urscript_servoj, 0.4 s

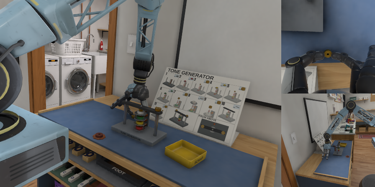R joints 17 49 30 98 -28 39 -60, 752 81 22, 1 9 -100, 7 99 9, 18, tips 0 -23 158, 30 123 158, 0 19 160, -30 124 158. Torso joints 522. Camera -99 -438 411, 84 48 -26, 52 -85 9
servoj([0.2888, 0.8623, 0.5211, 1.7167, -0.4910, 0.6824, -1.0471])
rq_move(224)
set_thumb([0.000, -0.023, 0.158])
set_index([0.030, 0.123, 0.158])
set_middle([0.000, 0.019, 0.160])
set_ring([-0.030, 0.124, 0.158])
set_torso([0.522])

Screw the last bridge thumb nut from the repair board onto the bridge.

servoj([0.2910, 0.8556, 0.5248, 1.7175, -0.4878, 0.6886, -1.0485])
rq_move(250)
set_thumb([0.000, -0.019, 0.156])
set_index([0.030, 0.112, 0.167])
set_middle([0.000, 0.012, 0.157])
set_ring([-0.030, 0.112, 0.167])
